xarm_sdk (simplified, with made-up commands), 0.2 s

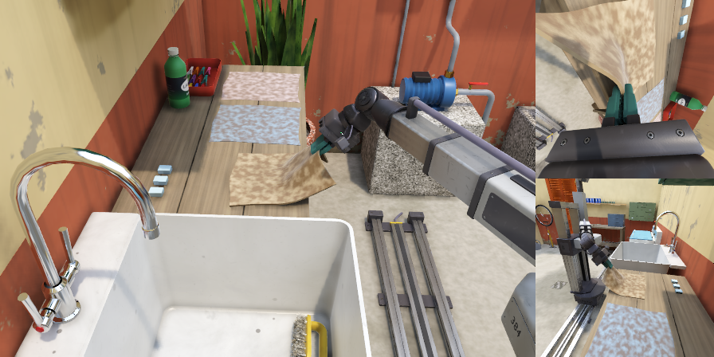R 476 -547 906, 68 -2 -74, 74 -1 68, 3. Base. Camera 550 457 1559, 4 -80 -60, -100 -5 0
arm.set_servo_cartesian([476.5, -546.8, 906.1, 137.4, 0.1, 88.8])
arm.set_gripper_position(27)
base.move(0.0, 0.0, 0.0)

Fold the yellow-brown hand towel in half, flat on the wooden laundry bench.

arm.set_servo_cartesian([476.4, -546.8, 906.2, 137.3, 0.1, 88.8])
arm.set_gripper_position(0)
base.move(0.0, 0.2, 0.0)
